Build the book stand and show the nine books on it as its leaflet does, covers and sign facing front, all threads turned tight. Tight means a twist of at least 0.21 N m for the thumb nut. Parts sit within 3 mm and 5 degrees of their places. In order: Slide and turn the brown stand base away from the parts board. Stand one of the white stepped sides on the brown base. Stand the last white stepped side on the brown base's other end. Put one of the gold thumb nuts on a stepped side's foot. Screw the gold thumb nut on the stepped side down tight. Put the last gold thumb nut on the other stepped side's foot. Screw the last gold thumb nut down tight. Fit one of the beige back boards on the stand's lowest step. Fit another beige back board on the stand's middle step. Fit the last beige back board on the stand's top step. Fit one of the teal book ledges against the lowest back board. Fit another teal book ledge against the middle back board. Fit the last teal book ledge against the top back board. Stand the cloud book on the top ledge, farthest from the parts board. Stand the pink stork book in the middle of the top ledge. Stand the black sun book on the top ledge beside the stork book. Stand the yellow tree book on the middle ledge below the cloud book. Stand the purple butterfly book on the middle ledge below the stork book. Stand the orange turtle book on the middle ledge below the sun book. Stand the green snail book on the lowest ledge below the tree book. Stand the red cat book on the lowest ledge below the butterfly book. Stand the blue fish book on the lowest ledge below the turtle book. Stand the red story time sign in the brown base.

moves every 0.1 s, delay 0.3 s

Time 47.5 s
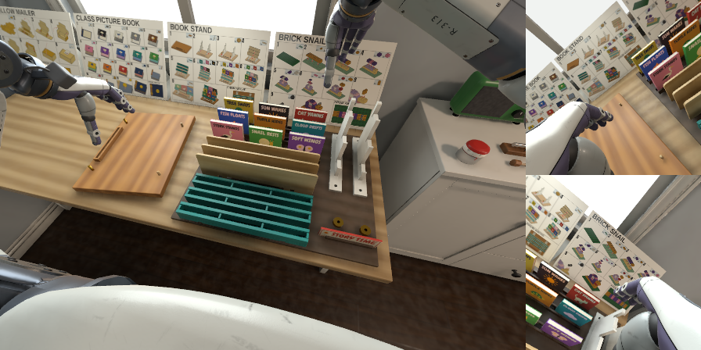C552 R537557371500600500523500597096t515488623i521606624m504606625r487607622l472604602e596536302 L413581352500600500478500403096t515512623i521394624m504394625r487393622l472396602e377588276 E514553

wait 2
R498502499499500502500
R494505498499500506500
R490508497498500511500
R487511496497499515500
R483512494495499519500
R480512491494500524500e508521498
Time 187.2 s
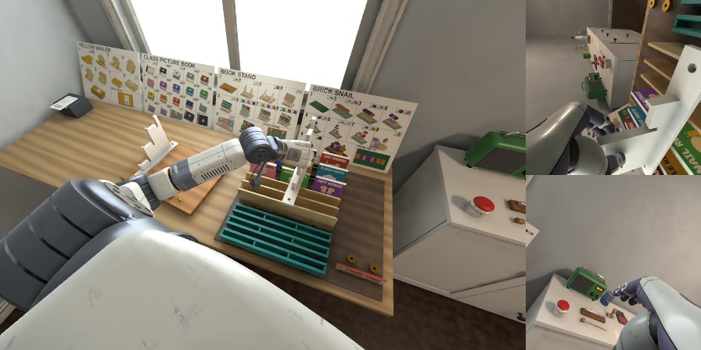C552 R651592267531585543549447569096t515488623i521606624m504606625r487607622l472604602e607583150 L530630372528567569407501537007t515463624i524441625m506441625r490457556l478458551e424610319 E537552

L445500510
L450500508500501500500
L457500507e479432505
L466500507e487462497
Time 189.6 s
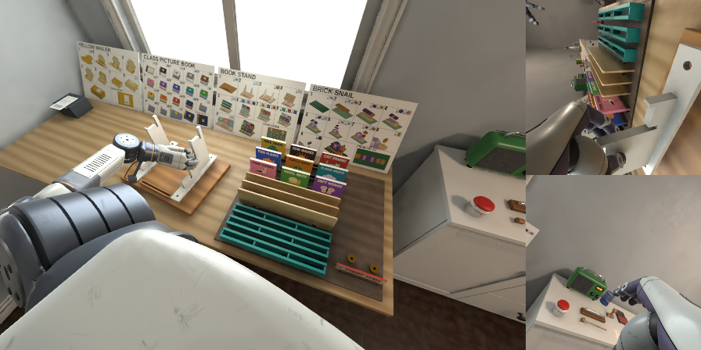C552 R651592267531585543549447569096t515488623i521606624m504606625r487607622l472604602e607583150 L433653387533567567410500544007t516464624i524441625m505442625r490457556l478458551e390594292 E537552

L500501500501501501500
L501501499502502501500
L501501499502502501500
L501501499
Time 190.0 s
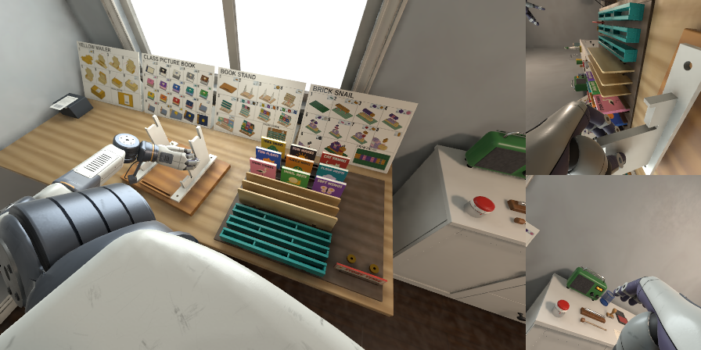C552 R651592267531585543549447569096t515488623i521606624m504606625r487607622l472604602e607583150 L433653387533567567410500544007t515464624i524442625m506442625r490457556l478458551e390594292 E537552

L501501499501501501500
L501501499502501501500
L500501499502502501500
hold
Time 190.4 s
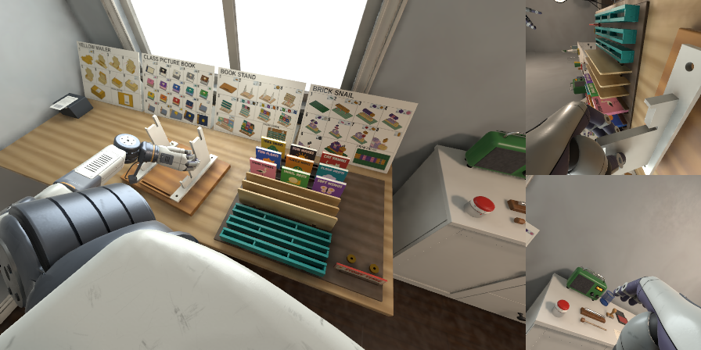C552 R651592267531585543549447569096t515488623i521606624m504606625r487607622l472604602e607583150 L433654387534566567411498546007t515463624i524442625m506442625r490457556l478458551e390594292 E537552

hold
hold
L501500500501500499500
L501501499
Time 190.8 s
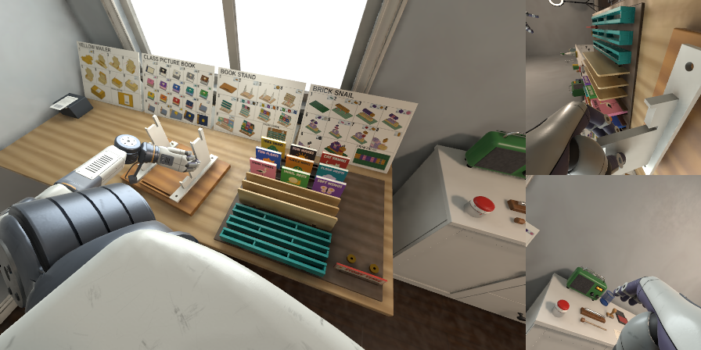C552 R651592267531585543549447569096t515488623i521606624m504606625r487607622l472604602e607583150 L433654386535565568412496548007t515463624i524442625m506442625r490457556l478458551e390595292 E537552

hold
hold
L500500500500499500500
hold
hold
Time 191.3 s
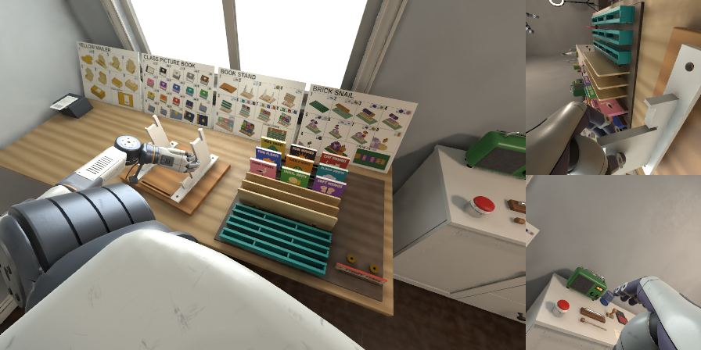C552 R651592267531585543549447569096t515488623i521606624m504606625r487607622l472604602e607583150 L433654386535564568412497548007t515463624i524442625m506442625r490457556l478458551e391595291 E537552

L500499500
hold
L500499500500499499500t500481493
hold
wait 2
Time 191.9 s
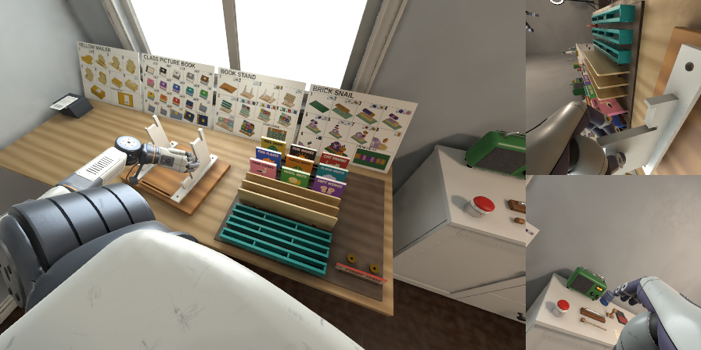C552 R651592267531585543549447569096t515488623i521606624m504606625r487607622l472604602e607583150 L433655386534564569412497547007t515463624i524442625m506442625r490457556l478458551e391596291 E537552

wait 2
L500501499
L500502499
L500504500
L500505500
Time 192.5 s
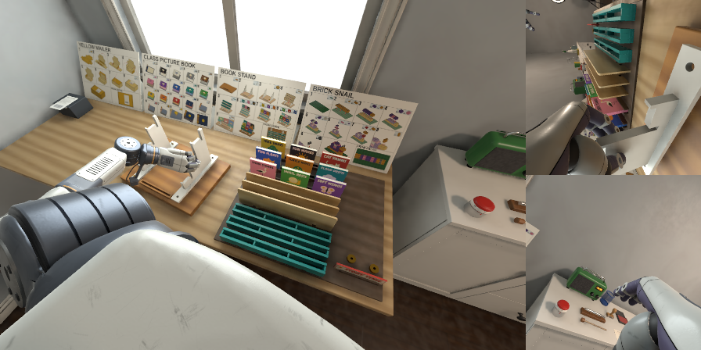C552 R651592267531585543549447569096t515488623i521606624m504606625r487607622l472604602e607583150 L433654386534564569412497547007t515464624i524442625m506442625r490457556l478458551e391596291 E537552

L500505500
L500505499
L500504500
L500504500
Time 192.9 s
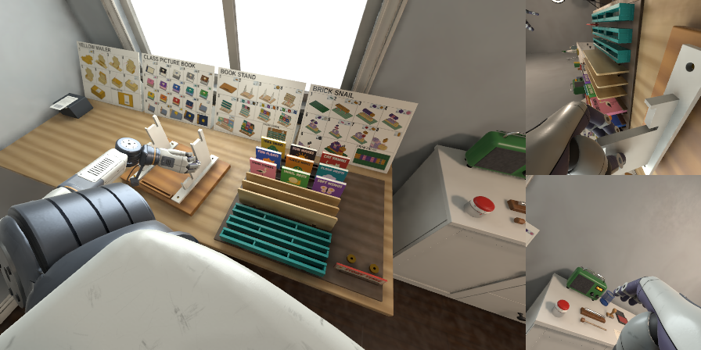C552 R651592267531585543549447569096t515488623i521606624m504606625r487607622l472604602e607583150 L433656386534564569412497547007t515464624i524442625m506442625r490457556l478458551e391597291 E537552

L500502500
hold
hold
hold
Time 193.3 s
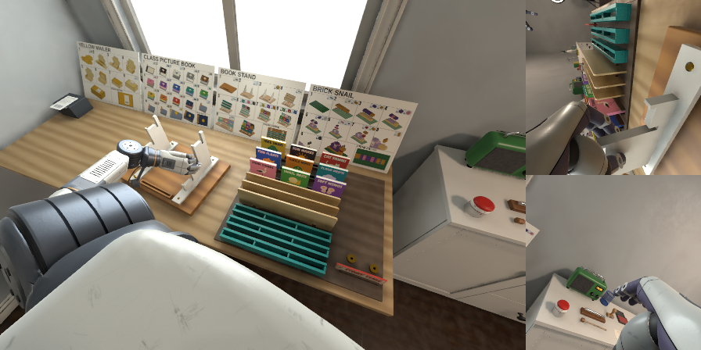C552 R651592267531585543549447569096t515488623i521606624m504606625r487607622l472604602e607583150 L433658386534564569412497547007t515464624i524442625m506442625r490457556l478458551e392598291 E537552

L500500500
L500502500
L500503500
L500504500
L500504500
L500504499
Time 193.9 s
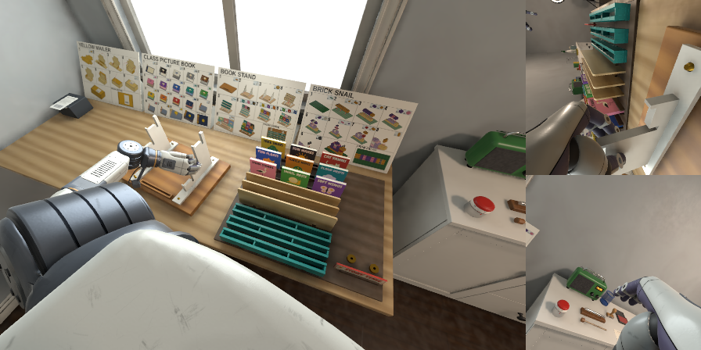C552 R651592267531585543549447569096t515488623i521606624m504606625r487607622l472604602e607583150 L433658386534564569412497546007t515464624i524442625m506442625r490457556l478458551e392598291 E537552

hold
L500501500
hold
hold
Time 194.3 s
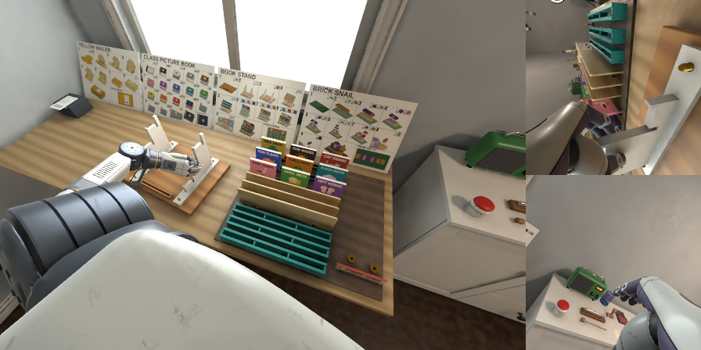C552 R651592267531585543549447569096t515488623i521606624m504606625r487607622l472604602e607583150 L434660386534564569412497547007t515464624i524442625m506442625r490457556l478458551e393599291 E537552

Lt500486495i499507497m500509495
Lt500495499i500502500m500503499
Lt500501500i500499500m500499500
Lt500503500i500497500m499497500
Lt500504500i500495500m500495500
Lt500509500i500491500m500491500r500500503l501502502
Lt500507500i500494500m500493500r500501504l500501503
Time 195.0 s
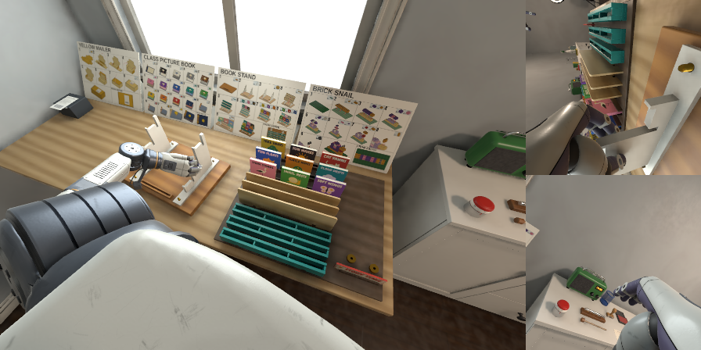C552 R651592267531585543549447569096t515488623i521606624m504606625r487607622l472604602e607583150 L433660386534564569412497547010t515466625i524441625m506441625r490457556l478458551e393599292 E537552

Lr500502507l501502506
Lr500501504
Lr500499503l500500503
Lr500500502l500500502
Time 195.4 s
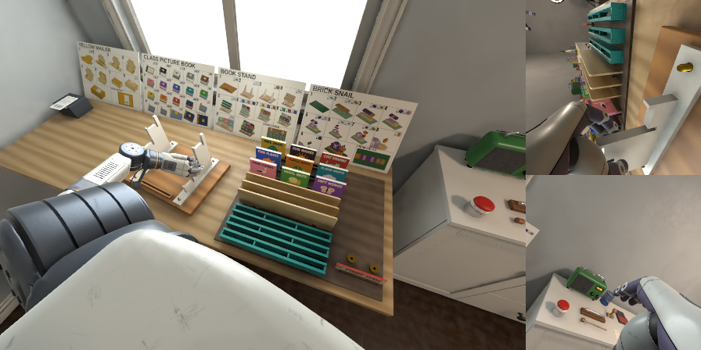C552 R651592267531585543549447569096t515488623i521606624m504606625r487607622l472604602e607583150 L433661386534564569412497547026t515473625i524433625m506433625r490458559l478460554e393599291 E537552

hold
hold
Lr500501501l501500501
hold
Lr500500501
Lr500500501
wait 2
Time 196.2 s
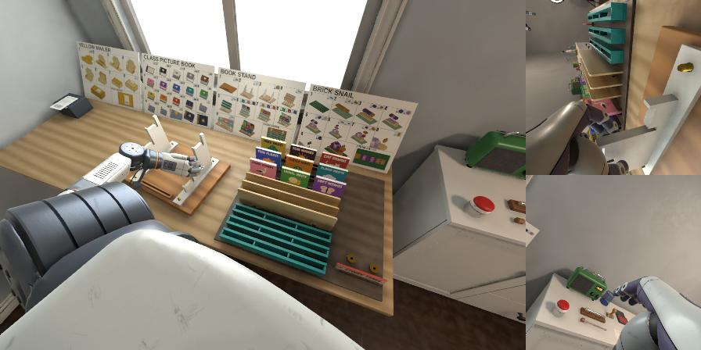C552 R651592267531585543549447569096t515488623i521606624m504606625r487607622l472604602e607583150 L433661386534564569412497547027t515474625i524433625m506432625r490460566l479461559e393599291 E537552

L500490500e494492499
L500478500t500506500i500494500m501495500e490487497
L500467500e487482496
L501462498m500496500e487482494
L506453497499499500500e485477492
L513448493498498501500e484475491
L525451487496497502500
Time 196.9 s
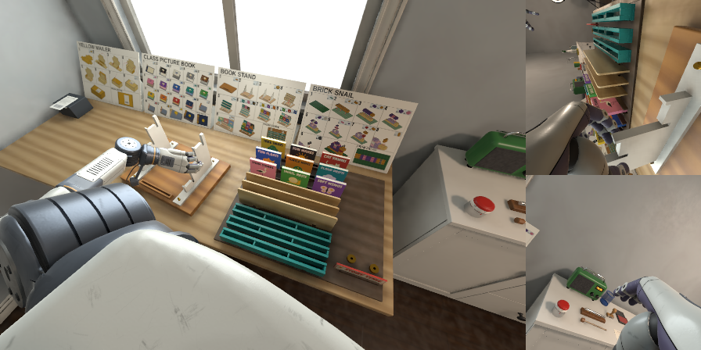C552 R651592267531585543549447569096t515488623i521606624m504606625r487607622l472604602e607583150 L433653386534564569411497546035t514478625i524428625m507428625r490460566l479461559e390595290 E537552

L536462479494496502500e491487488
L546475474493494503500e497498489
L550488472492493503500e501504494
L551499471492493503500e503507500
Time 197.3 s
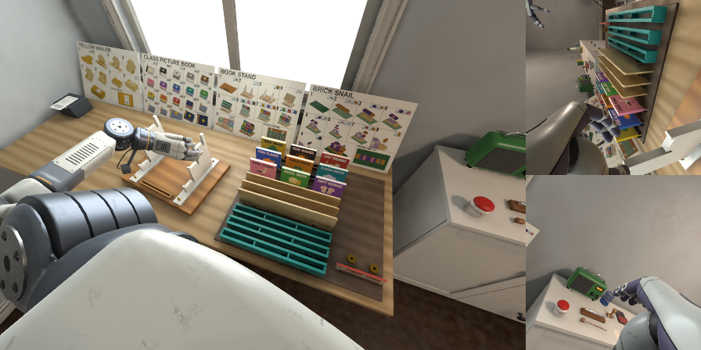C552 R651592267531585543549447569096t515488623i521606624m504606625r487607622l472604602e607583150 L438634384531566568410497544038t514480625i524427625m506427625r490460566l479461559e384585287 E537552

L551506472491493502500e502502508
L551511471491493502500e502495518
L551513472491493502500e503490527
L551514472491493502500e507496531
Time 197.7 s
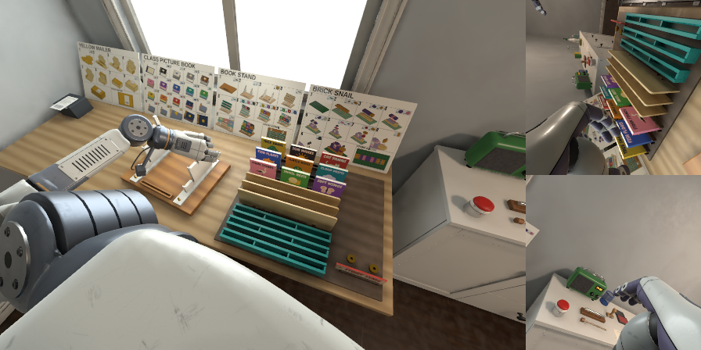C552 R651593267531585543549447569096t515488623i521606624m504606625r487607622l472604602e607583150 L457628373522574563407497536038t514480625i524427625m506427625r490460566l479461559e384585285 E537552

L551515471491493502500e514507532
L550515472491493502500e522522528
L551515472490492501500e531539520
L551515472490492501500e539552511
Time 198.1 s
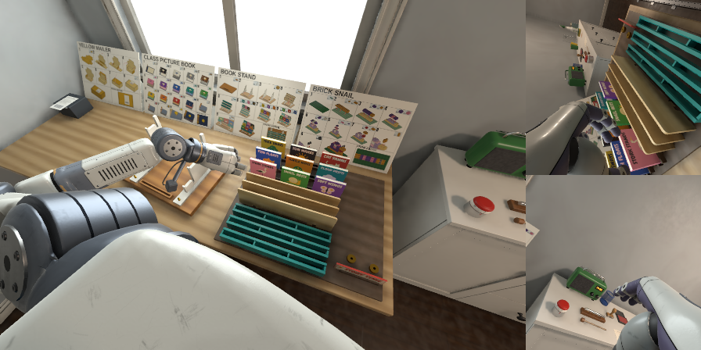C552 R651592267531585543549447569096t515488623i521606624m504606625r487607622l472604602e607583150 L478634362514582555404498527038t514480625i524427625m506427625r490460566l479461559e385583294 E537552

L551515471491493501500e546556504
L550514472491494501500e551554500
L550514472491493500500
L551514472491493500500
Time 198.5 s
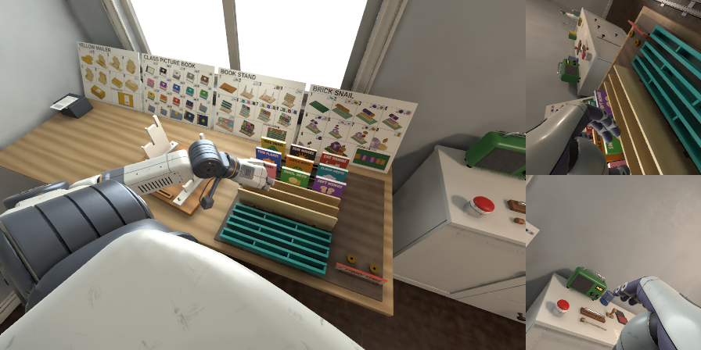C552 R651592267531585543549447569096t515488623i521606624m504606625r487607622l472604602e607583150 L498640350506589545401498517038t514480625i524427625m506427625r490460566l479461559e397597303 E537552

L551515472491493500500
L551515472491493500500
L550515472491493500500
L551515471491493500500
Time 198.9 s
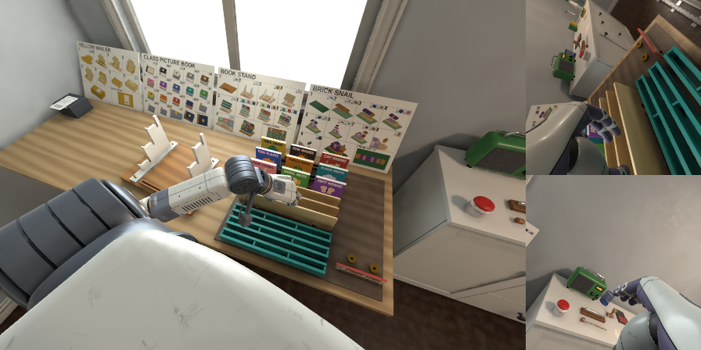C552 R651592267531585543549447569096t515488623i521606624m504606625r487607622l472604602e607583150 L518646339502594535400499508038t514480625i524427625m506427625r490460566l479461559e418617302 E537552

L551515471491493500500e554519480
L550515472491493499500e551515478
L550515472491493499500e545508487
L549515472491493498500e538501503
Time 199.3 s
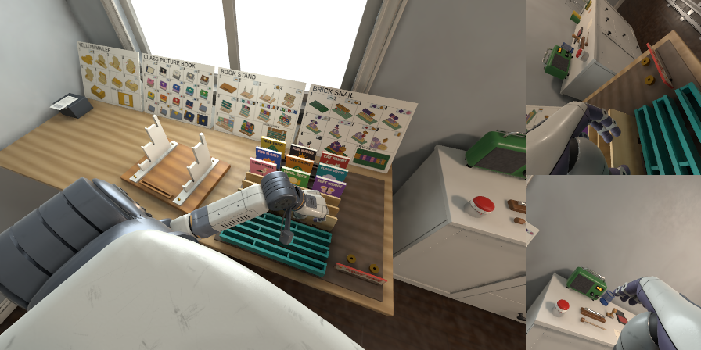C552 R651592267531585543549447569096t515488623i521606624m504606625r487607622l472604602e607583150 L538652328499597523400499498038t514480625i524427625m506427625r490460566l479461559e440629298 E537552

L549516473491493498500e534496515
L544521476492494498500e528493520
L538525479493495498500e525494513
L523527487e514497503
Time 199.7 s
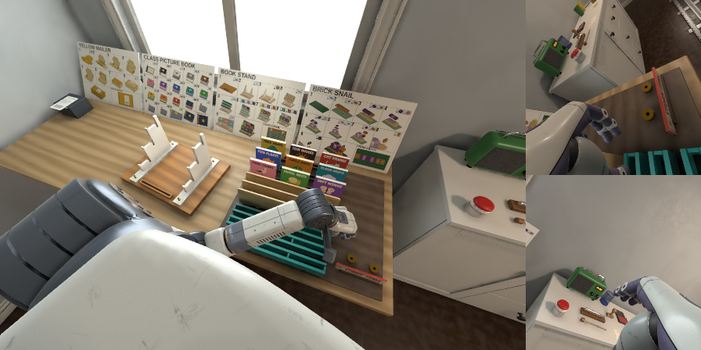C552 R651592267531585543549447569096t515488623i521606624m504606625r487607622l472604602e607583150 L559658316498600510401499488038t514480625i524427625m506427625r490460566l479461559e459632294 E537552

L510523494498498499500
L501514499
L499506500
hold
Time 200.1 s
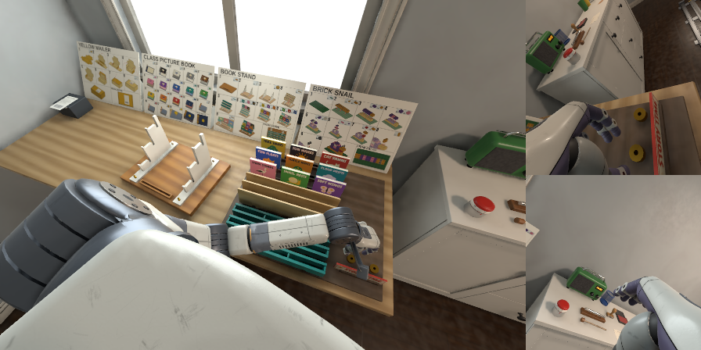C552 R651592267531585543549447569096t515488623i521606624m504606625r487607622l472604602e607583150 L574667308499600501402500482038t514480625i524427625m506427625r490460566l479461559e469630299 E537552

hold
L500500500
L500504499
L500511498499500500500
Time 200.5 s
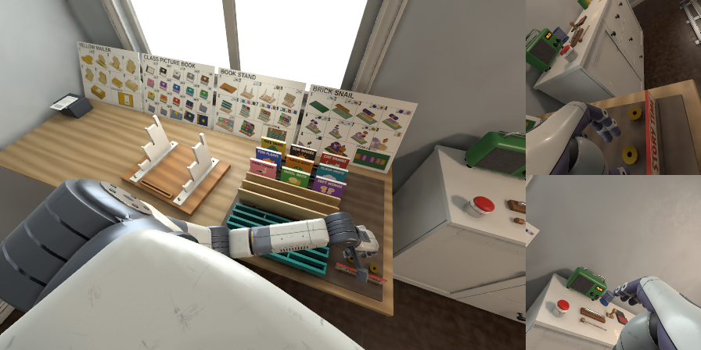C552 R651592267531585543549447569096t515488623i521606624m504606625r487607622l472604602e607583150 L575671307500600500402500481038t514480625i524427625m506427625r490460566l479461559e469631298 E537552

L499517497
L500519498
L500517499t501493500i500504500m500505500
L500515499
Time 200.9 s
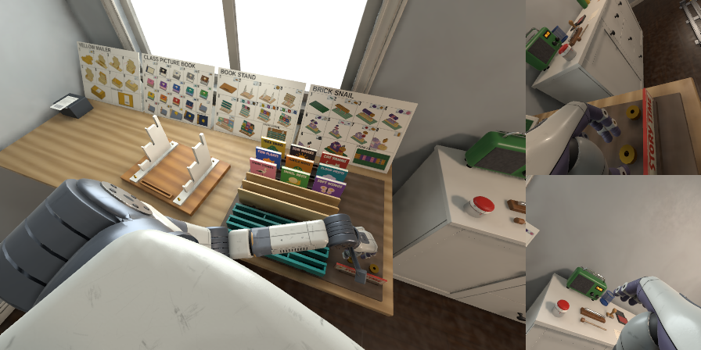C552 R651592267531585543549447569096t515488623i521606624m504606625r487607622l472604602e607583150 L575674307500600500402500481038t514480625i524427625m506427625r490460566l479461559e469631297 E537552

L500510499t500494500i500504500m500505500
L500505500500501500500t500495500i500504500m500505500
L500501500t500495500i500504500m500505500
Lt500494499i500504500m500505500
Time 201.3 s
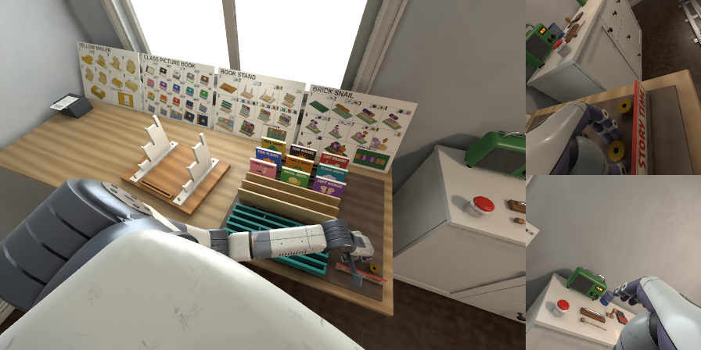C552 R651592267531585543549447569096t515488623i521606624m504606625r487607622l472604602e607583150 L574681306500600499402500481029t515474625i524430625m506431625r490460566l479461559e469631296 E537552

Lt500498500i500504501m501500500
Lt500498499i500504500
Li500505500m500499499
Lt500495499i499502499m499503499
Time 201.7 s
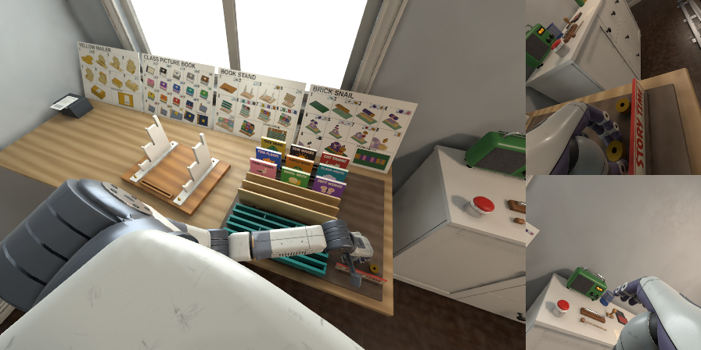C552 R651592267531585543549447569096t515488623i521606624m504606625r487607622l472604602e607583150 L575681306500600499402500482023t515473625i524435625m506435626r490460566l479461559e469631296 E537552

Lt501490498i499503499m499505499r500500498l500500499
Lt501485496i499505498m500506498r500500497l500500497
Lr500500497
Lr500500497l501500497
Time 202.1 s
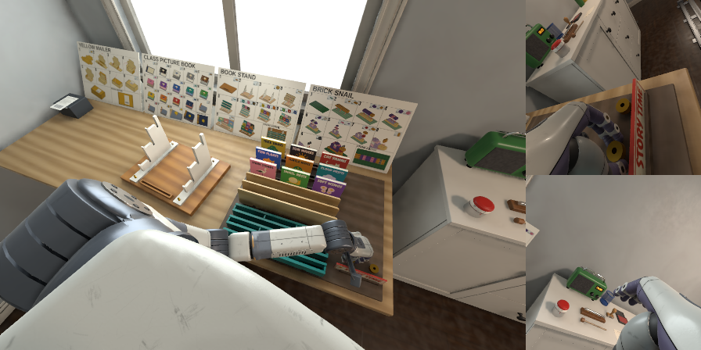C552 R651592267531585543549447569096t515488623i521606624m504606625r487607622l472604602e607583150 L575681306500600499402500482022t515473625i524437626m506435625r490460566l479461559e469631296 E537552

Lt501487497m500506498r500500497
L500499501r500500497l501499498
L500490501r500500497l500500498
L499479501500499500500t501489497m500505498l500500498
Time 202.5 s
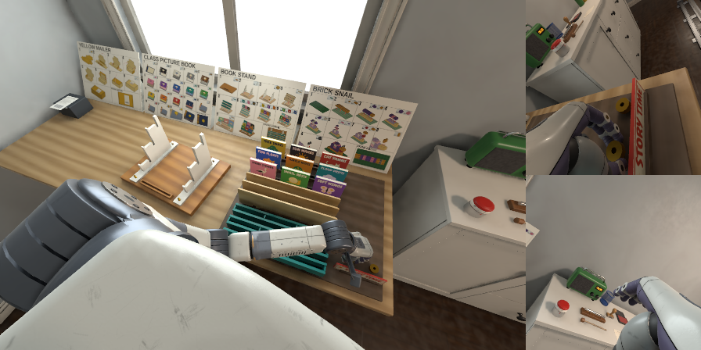C552 R651592267531585543549447569096t515488623i521606624m504606625r487607622l472604602e607583150 L575681306500600499402500482020t515471624i524438625m506436625r490460562l479461556e469631296 E537552

L492466504500495500500t501491498i499504499r500499497l500500498
L481460508500491500500l500499498e483497514
L468468512500486500500
L460480516500482500500t501489497r500499499l500499499e467503495
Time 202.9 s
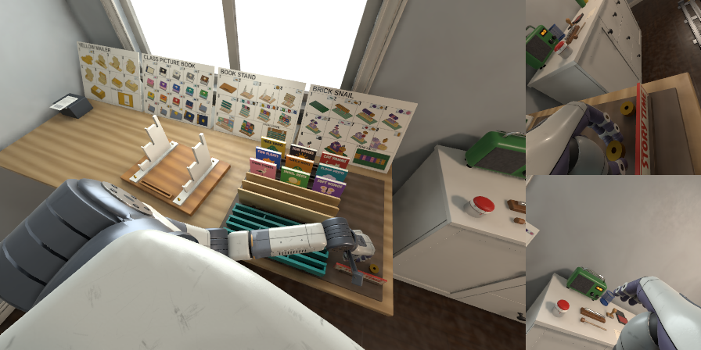C552 R651592267531585543549447569096t515488623i521606624m504606625r487607622l472604602e607583150 L574676307500600499402500481020t515471624i524437625m507435625r490460559l479460553e468631296 E537552

L455492517499480500500t501488497i499505499m499506498l500499499e465505481
L455496518500479500500t501487497r500498499e465503481
L456499518500479501500
L456499518500479501500i499506498m500507498
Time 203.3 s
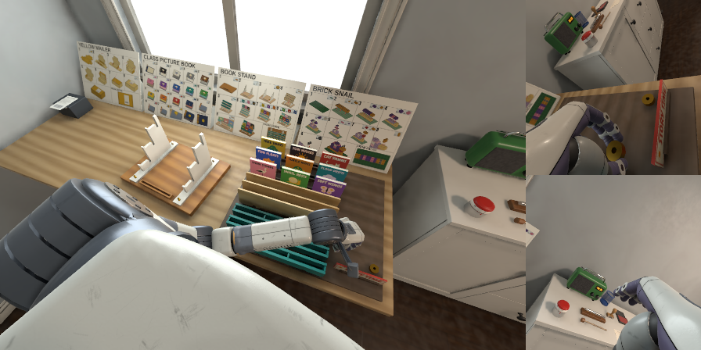C552 R651592267531585543549447569096t515488623i521606624m504606625r487607622l472604602e607583150 L561664311501600499408500461020t515471624i524437625m507435625r490459557l478459551e459631297 E537552

L456499518500480501500
L455499517500480500500
L455499517500479500500
L455498517500479501500
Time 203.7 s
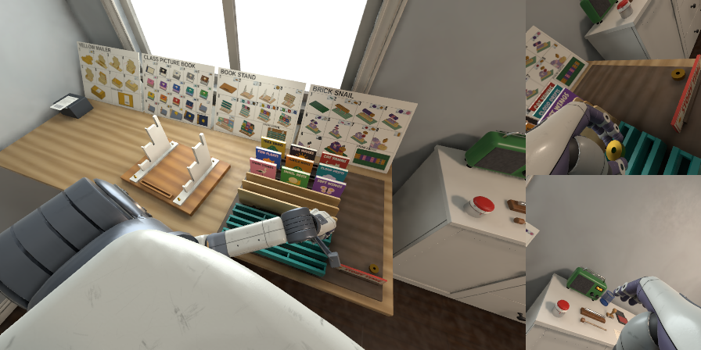C552 R651592267531585543549447569096t515488623i521606624m504606625r487607622l472604602e607583150 L543663318501600499423500436020t515471625i524437625m506435625r490457556l478458551e445632290 E537552

L457498518500480501500
L456499518500479501500
L456499518501479500500t501489497i499504499m500506497e477493486
L456498517501480501500t501488497i499505499m500507497
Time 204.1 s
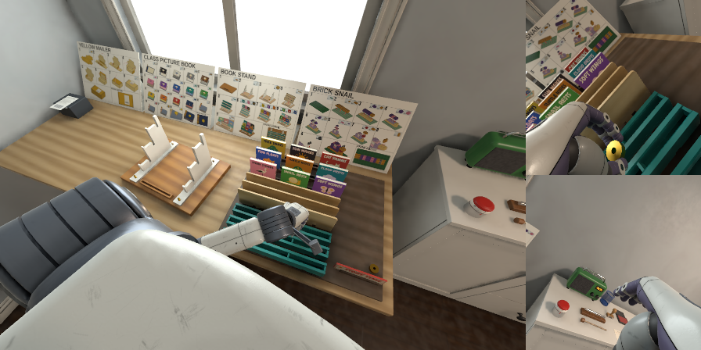C552 R651592267531585543549447569096t515488623i521606624m504606625r487607622l472604602e607583150 L525663325501600499444500417020t515471625i524437625m506435625r490457556l478458551e434630283 E537552

L455498518500480501500t501489497i499504499m500506498
L456498517500480500500t501491498
L457498517500479500500m500505498
L456498518500479501500t501490498m499506498
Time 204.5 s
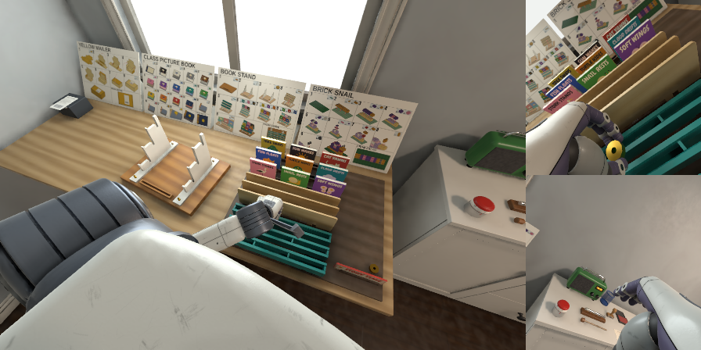C552 R651592267531585543549447569096t515488623i521606624m504606625r487607622l472604602e607583150 L507662332501600500469500405020t515471625i524437626m506435625r490457556l478458551e424627277 E537552

L457499518500480501500i500504499e490494490
L456499517500480501500t501489497e490494491
L456498517500480500500t501490497e493495491
L456498518500479500500e496497491
